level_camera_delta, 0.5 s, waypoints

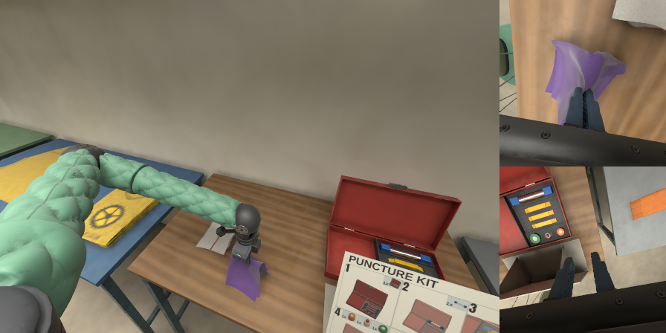R 725 402 249, 0 100 0, 92 0 -39, 26. L -11 657 387, 1 100 0, 40 0 92, 3. Base. Camera 758, 0 56 83, 100 0 0

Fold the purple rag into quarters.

R499500500500500500500 L515480530500500500502 B500500500
